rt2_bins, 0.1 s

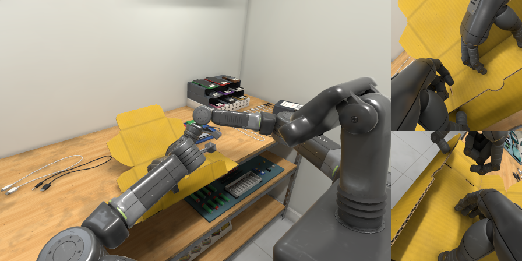R 607 -36 837, 1 0 -100, 4 100 0, 77, tips 15 1 125, 21 92 126, 4 93 125, -13 95 122, -27 94 107. L 552 67 874, 12 0 -99, -99 3 -12, 31, tips 16 -15 107, 16 -78 108, 6 -44 74, -10 -40 66, -22 -39 60. Base. Camera 53 392 1384, 66 -59 -47, -66 -75 3

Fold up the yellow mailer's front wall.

0 128 128 128 128 128 128 91 128 127 128 128 128 128 128 128 128 128 128 128 128 128 128 120 129 129 128 127 119 173 128 128 128 128 128 128 128 128 128 128 128 128 128 128 128 128 128 128
